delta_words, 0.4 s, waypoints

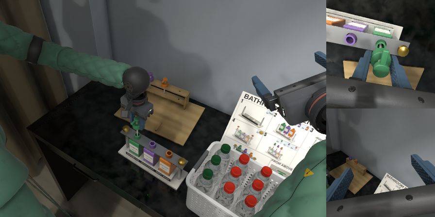R 253 267 381, -3 21 98, 89 -43 12, 110. L -63 694 609, -1 100 0, -83 -1 56, 35. Base. Camera 896, 3 71 71, 100 -5 0

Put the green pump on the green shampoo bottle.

R near 1 tipaway 0 L left 1 down 45 tipaway 0 close 10 B500500500
